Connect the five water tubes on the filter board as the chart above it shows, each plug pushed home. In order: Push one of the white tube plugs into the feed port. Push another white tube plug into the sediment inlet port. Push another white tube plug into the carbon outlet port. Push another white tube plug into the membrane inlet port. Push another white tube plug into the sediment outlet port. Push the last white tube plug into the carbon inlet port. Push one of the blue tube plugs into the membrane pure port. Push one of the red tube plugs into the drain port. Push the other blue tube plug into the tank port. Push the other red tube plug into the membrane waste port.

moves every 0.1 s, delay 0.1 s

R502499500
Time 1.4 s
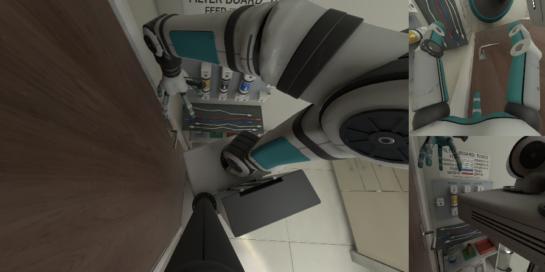C569 R479620331500600500406500467158t500410647i585472647m553573647r447573647l415472647e551528265

B498499495
B492497482
R502500500 B484494466
R503499498 B476491451
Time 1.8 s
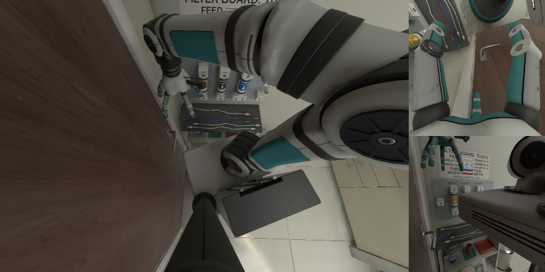C569 R479620331500600500406500467158t500410647i585472647m553573647r447573647l415472647e551528265

B471490440
B468489434
B468489434
B470490438
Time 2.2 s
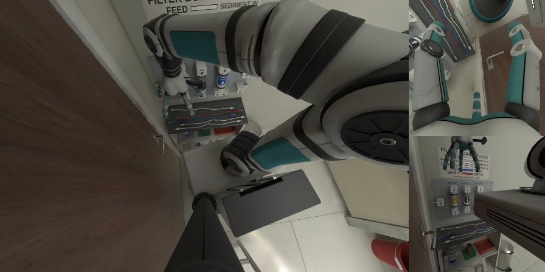C569 R479620331500600500406500467158t500410647i585472647m553573647r447573647l415472647e549528266

B475492447
B482494460
B490496477
hold
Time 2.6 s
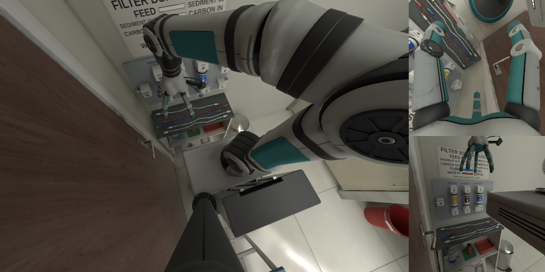C569 R478620331500600500406500467158t500410647i585472647m553573647r447573647l415472647e549528266

hold
hold
hold
hold
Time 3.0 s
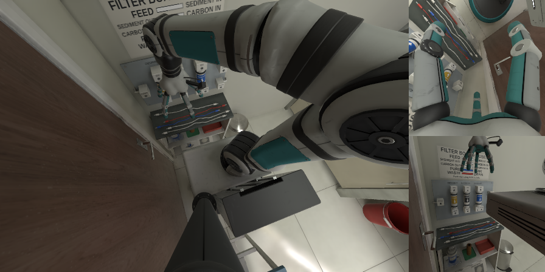C569 R479620331500600500406500467158t500410647i585472647m553573647r447573647l415472647e551528265

R500507502501508502500t500501500i499500500m499499500r501499500l501500500
R497515506502515504500t500505500i495502500m497496500r503496500l505502500
R495519508503518505500t500508500i492503500m495494500r505494500l508503500
R495518507503518505500t500510500i491503500m494492500r506492500l509503500
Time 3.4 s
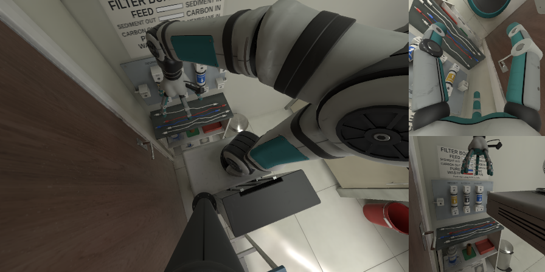C569 R477625333496600503401496485154t500415647i580474647m550569647r450569647l420474647e549528266

R496518507502518505500t500510500i491503500m494492500r506492500l509503500
R496518507502518505500t500508500i490503500m494491500r506491500l510503500
R496518507502518506500t500506500i490503500m494491500r506491500l510503500
R495518507502518506500t500505500i490503500m494491500r506491500l510503500
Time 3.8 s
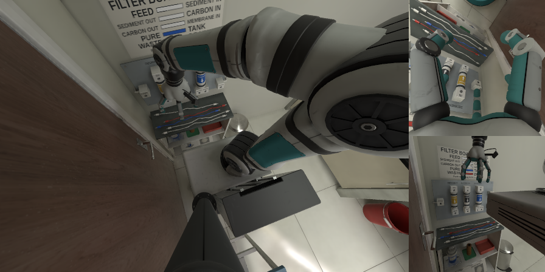C569 R474634336490599508401489512129t500426647i569478647m542558647r458558647l431478647e547527268

R495518507501518505500t500506500i490503500m494491500r506491500l510503500
R495518507501518505500t500507500i490503500m494491500r506491500l510503500
R496519506500518506500t500508500i489504500m493491500r507491500l511503500
R496518506500518506500t500508500i489504500m493491500r507491500l511504500
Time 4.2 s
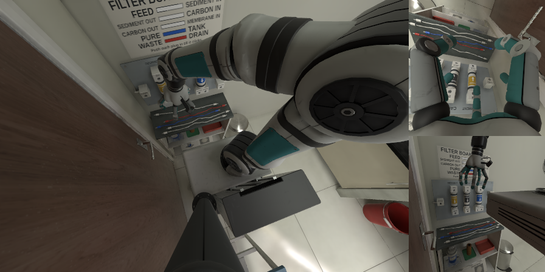C569 R471642339485598512409481538107t500434647i557481647m535548647r465548647l443481647e543527272

R496518507500518506500t500508500i489504500m493491500r507491500l511504500
R495518507500518506500t500508500i489503500m493491500r507491500l511504500
R495518507500518506500t500508500i489503500m493490500r507490500l511504500
R495518507500517507500t500509500i489504500m493490500r507490500l511504500
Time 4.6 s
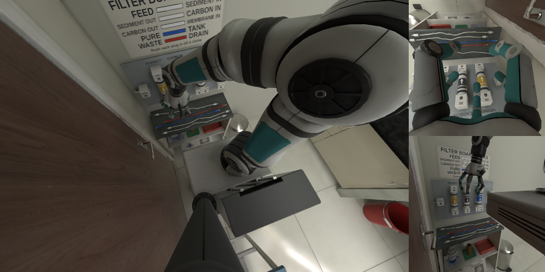C569 R468650342481597516425475561082t500444647i544485647m527537647r473537647l456486647e538527276

R495519506499517507500t500510500i489504500m493490500r507490500l511504500
R496519506499518506500t500511500i489504500m493490500r507490500l511503500
R495518507499518506500t500511500m496495500r504495500
R495518507499517507500t500511499i494502499m496495499r504495499l506502499
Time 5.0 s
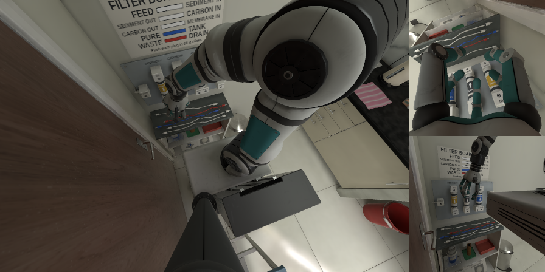C569 R465659345477595520447470579056t500457647i532490647m519526647r481526647l468490647e532527282

R495519507499517507500t500511499i495501499l505502499
R495519506498518507500t500511500
R495518506498518507500t500506498i489503496m493491496r507491496l511503496
R495518507499517508500t500499500i499500500m500499500r500499500l501500500
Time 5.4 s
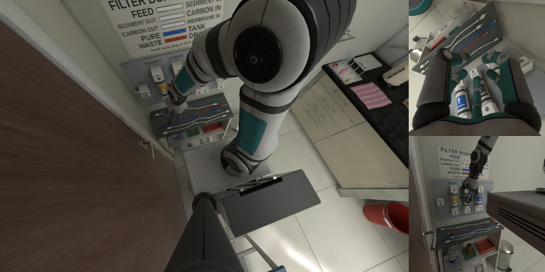C569 R463666348473593524470468590044t500469647i527491646m517524646r483524646l473491646e527529287

R495519506499517508500t500501500i501500501
R496519506498517508500t500505499i496502499m498496499r502496499l504501499
R495519507498517508500t500516493i481506490m488484490r512484490l519506490
R495519507498517508500t500500501i502499501m501502501r499502501l498499501
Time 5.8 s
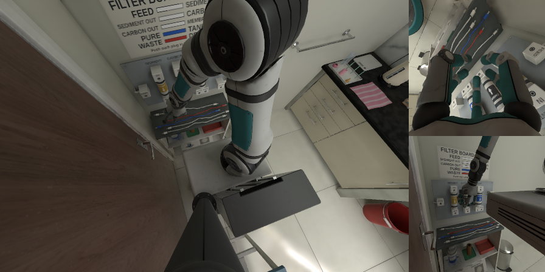C569 R459676352469591529501469595028t500475644i519494644m512516644r488516643l481494643e518532296

R495519506498516508500t500496502
R495518506498516509500
R495518506498516510500t500498501
R495519507498516510500
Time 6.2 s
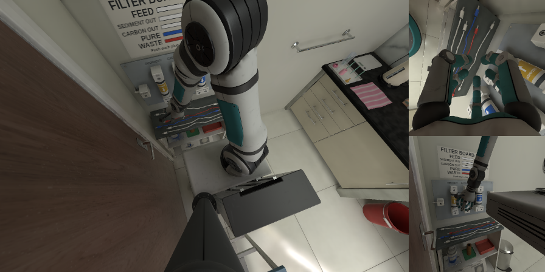C569 R457683354466588533525474593039t500472646i526491646m516522646r484522646l474491646e512536302

R495519507498516509500i501500500l499500500
R495519506497516509500
R495519506497516510500
R495519506498516511500
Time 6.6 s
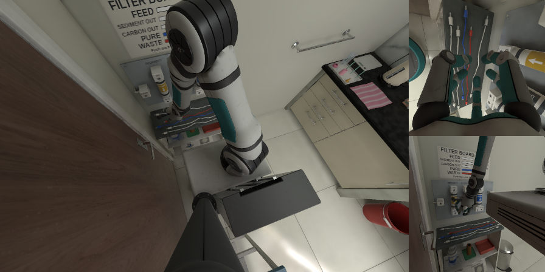C569 R453693358463584539553485584041t500472646i527491647m517523647r483523647l473491646e502544311

R496519506498515511500
R495519506498515511500
R495519506498515512500
R495519506498515512500
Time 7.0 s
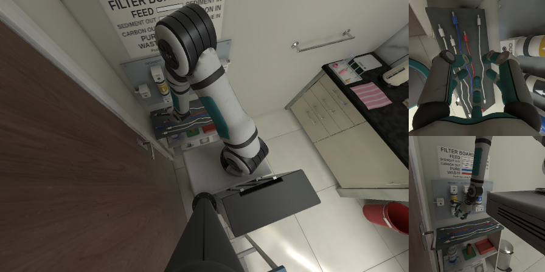C569 R451701361459580545570496571041t500472646i527491647m517523647r483523647l473491646e496550316

R495519506498514512500
R495519506497513512500
R495518506497513513500
R496516505498513513500
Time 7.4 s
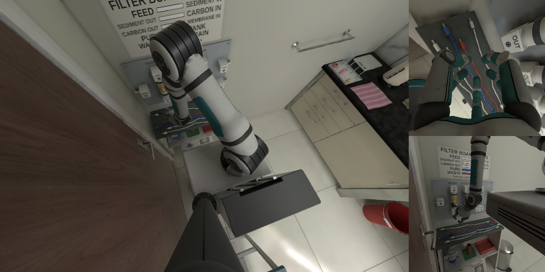C569 R448710364455573551584515552041t500472646i527491647m517523647r483523647l473491646e487563323

R498510503499508508500
R500504501
hold
hold
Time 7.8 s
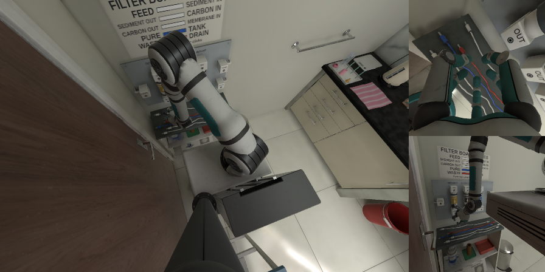C569 R447713365454571553586522546041t500472646i527491647m517523647r483523647l473491646e484567325

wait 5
R502498499
hold
hold
hold
R500505497500493500500
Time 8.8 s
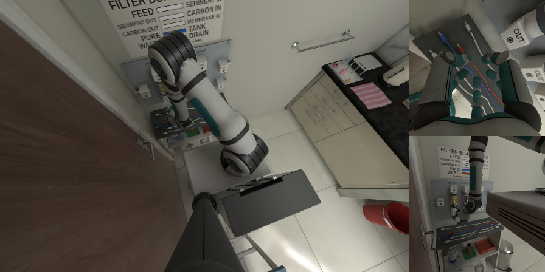C569 R447713365454571553586522546041t500472646i527491647m517523647r483523647l473491646e484567325

R499512494500486499500
R499515493499483499500
R499514493499482499500
R499514493499482499500
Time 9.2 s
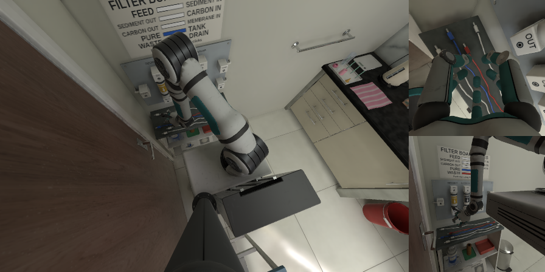C569 R446718363445572543576521562041t500472646i527491647m517523647r483523647l473491646e487572331

R498514493499483499500
R499515492499483498500
R499514493499482498500
R500514493499482498500
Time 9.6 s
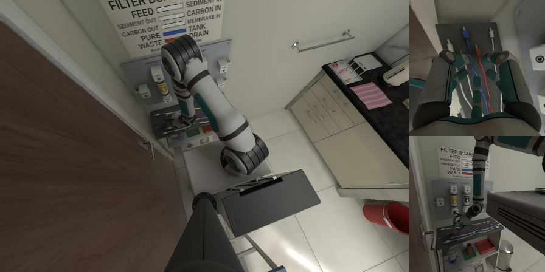C569 R444725359438574527558520579041t500472646i527491647m517523647r483523647l473491646e489578337

R500514492499483498500
R500513492499483499500
R500514492499483499500
R500514492499483498500
